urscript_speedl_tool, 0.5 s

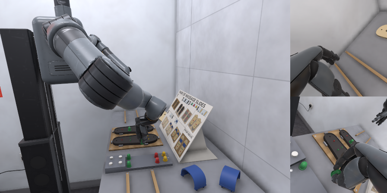R -25 391 724, 0 100 1, -48 -1 88, 7, tips 17 35 123, 25 59 124, 6 57 124, -14 42 57. L -154 307 1221, 0 100 1, -13 1 -99, 96, tips 17 12 122, 29 -106 124, 6 -107 125, -13 -40 67. Base. Camera 479, -1 23 97, 100 3 0

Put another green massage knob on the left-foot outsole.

speedl(in_tool([-0.042, 0.222, 0.001, 0.01, 0.00, -0.31]), a=5) # right
rq_move(255) # right
set_thumb([0.000, 0.005, -0.002]) # right
set_index([0.000, -0.002, -0.002]) # right
set_middle([0.000, -0.002, -0.001]) # right
set_ring([0.000, 0.000, 0.000]) # right
speedl(in_tool([0.000, 0.000, 0.000, 0.00, 0.00, 0.00]), a=5) # left
rq_move(0) # left
set_thumb([0.000, 0.000, 0.000]) # left
set_index([0.000, 0.000, 0.000]) # left
set_middle([0.000, 0.000, 0.000]) # left
set_ring([0.000, 0.000, 0.000]) # left
set_base([0.000, 0.000, 0.000])
